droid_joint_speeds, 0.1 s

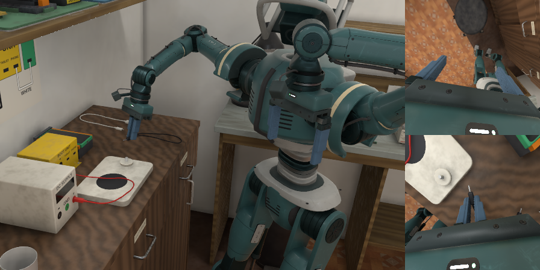R joints 54 102 -68 126 83 -61 17, 338 -421 78, 24 4 -97, 18 -98 0, 10. L joints -4 128 34 117 -44 93 -138, 312 276 350, 0 0 -100, 0 -100 0, 110. Torso joints 478. Base. Camera 887 787 713, -52 -74 -43, -83 55 6

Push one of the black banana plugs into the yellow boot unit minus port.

[0.07, -0.66, 0.27, -0.15, -0.50, -0.60, 1.19, 1.00, 0.00, 0.00, 0.00, 0.00, 0.00, 0.00, 0.00, 0.00, 0.000, 0.000, 0.000, 0.00]
